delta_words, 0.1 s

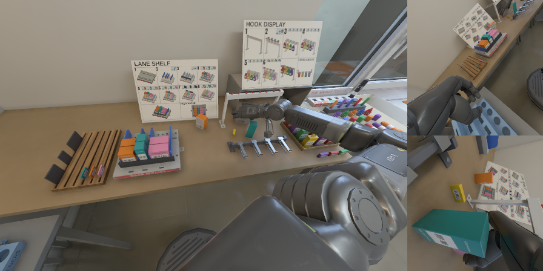R 228 467 574, 12 73 67, -98 0 18, 66, tips 15 6 124, 24 87 125, 7 87 125, -10 40 61, -21 40 55. L -491 300 -83, 0 100 0, -17 0 -99, 16, tips 14 -31 124, 24 -62 125, 6 -62 125, -10 -40 66, -22 -39 60. Base. Head -36 45. Camera 508, 2 74 68, 100 -3 0

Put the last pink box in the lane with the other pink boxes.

R up 8 near 4 close 15t501514499i500492500m500492499r500500498l500500498 L right 0 open 1t500500500m500500500r500500499l500500500 B500500500
